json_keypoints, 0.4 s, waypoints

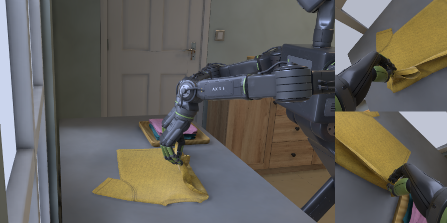R 493 -144 835, -30 2 -95, 95 -1 -30, 1, tips 16 41 122, 21 57 125, 4 57 125, -13 53 122, -28 55 109. L 548 133 881, -37 -1 -93, -93 1 37, 0, tips 15 -52 119, 25 -55 126, 4 -52 124, -12 -48 122, -28 -50 109. Base. Camera 804 1173 1331, -19 -94 -27, -98 19 4
{"right": {"points": [528.9, -146.6, 949.3, 483.1, -144.1, 837.9, 503.4, -144.4, 831.6], "thumb": [16.2, 41.0, 122.5], "index": [20.6, 57.1, 124.7], "middle": [3.9, 57.5, 124.8], "ring": [-12.6, 52.7, 121.9], "little": [-28.0, 55.0, 109.3]}, "left": {"points": [592.8, 133.3, 992.5, 538.8, 132.8, 884.9, 557.3, 132.6, 877.4], "thumb": [15.0, -52.5, 119.5], "index": [25.0, -55.0, 126.0], "middle": [3.9, -52.3, 124.4], "ring": [-12.4, -48.3, 121.8], "little": [-27.5, -50.5, 109.3]}, "base": [0.0, 0.0, 0.000]}

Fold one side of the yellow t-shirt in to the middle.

{"right": {"points": [531.0, -146.9, 948.4, 484.9, -144.0, 837.2, 504.2, -144.3, 831.0], "thumb": [16.3, 49.4, 119.3], "index": [20.9, 51.6, 122.8], "middle": [4.1, 54.5, 123.6], "ring": [-12.6, 52.6, 122.0]}, "left": {"points": [594.6, 133.4, 990.6, 540.5, 132.7, 883.0, 559.1, 132.6, 875.6], "thumb": [18.3, -68.9, 110.2], "index": [19.6, -36.7, 117.7], "middle": [4.8, -44.8, 121.0], "ring": [-12.4, -48.2, 121.8], "little": [-27.1, -51.1, 109.2]}}
